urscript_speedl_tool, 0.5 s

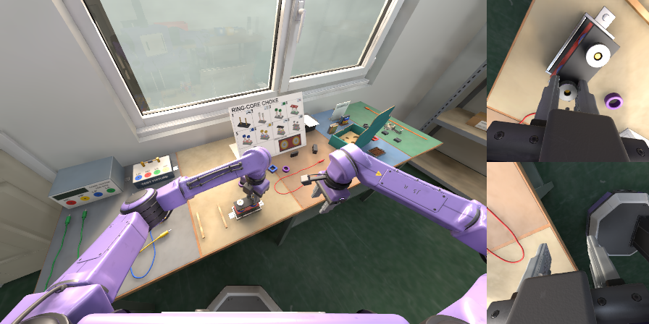R 268 511 283, 0 100 0, 18 0 -98, 51. L 39 561 334, 0 100 0, -76 0 65, 24. Base. Head 0 47. Camera 1395, 0 73 68, 100 0 0

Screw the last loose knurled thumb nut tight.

speedl(in_tool([0.000, 0.000, 0.000, 0.00, 0.00, 0.00]), a=5) # right
rq_move(117) # right
speedl(in_tool([0.000, 0.001, 0.000, 0.00, 0.00, 0.05]), a=5) # left
rq_move(149) # left
set_base([0.000, 0.000, 0.000])
set_head([0.00, 0.00])
